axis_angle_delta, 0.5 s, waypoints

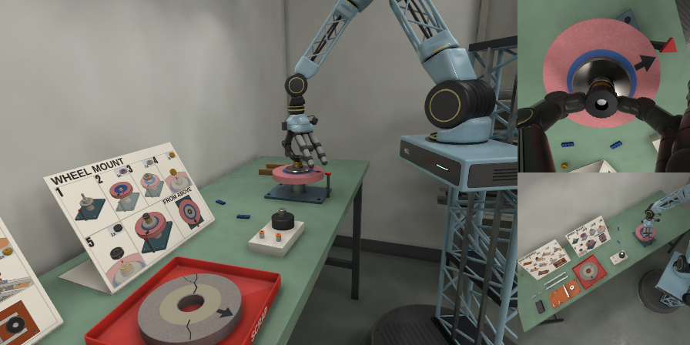R 502 -256 145, 0 0 -100, -51 86 0, 36, tips 0 -33 160, 30 116 164, 0 26 159, -30 115 165. Camera 637 943 439, 2 -96 -27, -100 0 -6

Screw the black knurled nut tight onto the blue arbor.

position: 0.3 0.0 0.1; rotation: -0.01 0.00 -1.00 58.6; gripper: 2.1; thumb: 0.0 1.8 -1.1; index: 0.0 -1.5 0.9; middle: 0.0 -2.7 -1.3; ring: 0.0 -1.4 0.9
